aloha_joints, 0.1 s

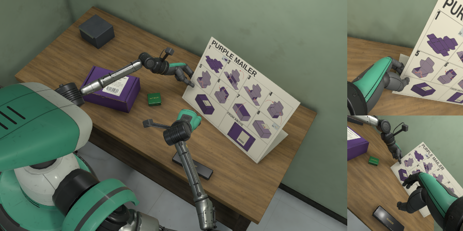R joints 50 52 -47 129 43 -74 39, 469 -107 974, 12 5 -99, 91 39 13, 49, tips 15 15 125, 24 79 125, 7 79 125, -10 40 66, -21 39 60. L joints 54 14 -33 56 58 -48 49, 697 44 881, 3 -83 -56, -93 -23 29, 0, tips 16 -42 122, 23 -56 124, 6 -56 124, -10 -42 57, -22 -41 52. Torso joints 265. Base. Camera -56 -532 2103, 40 36 -84, 67 -74 0
[0.936, 0.238, -0.577, 0.976, 1.010, -0.836, 0.863, 0.00, 0.016, -0.042, 0.122, 0.023, -0.056, 0.124, 0.006, -0.056, 0.124, -0.010, -0.042, 0.057, -0.022, -0.041, 0.052, 0.867, 0.907, -0.814, 2.252, 0.752, -1.296, 0.679, 0.51, 0.015, 0.015, 0.125, 0.024, 0.079, 0.125, 0.007, 0.079, 0.125, -0.010, 0.040, 0.066, -0.021, 0.039, 0.060, 0.265, 0.000, 0.000, 0.000]

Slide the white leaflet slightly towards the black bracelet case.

[0.891, 0.288, -0.606, 1.085, 0.974, -0.829, 0.966, 0.00, 0.017, -0.052, 0.118, 0.022, -0.050, 0.122, 0.006, -0.050, 0.122, -0.011, -0.042, 0.056, -0.022, -0.042, 0.051, 0.865, 0.906, -0.815, 2.253, 0.750, -1.296, 0.680, 0.52, 0.015, 0.014, 0.125, 0.024, 0.079, 0.125, 0.007, 0.079, 0.125, -0.010, 0.040, 0.067, -0.021, 0.039, 0.060, 0.265, 0.000, 0.000, 0.000]
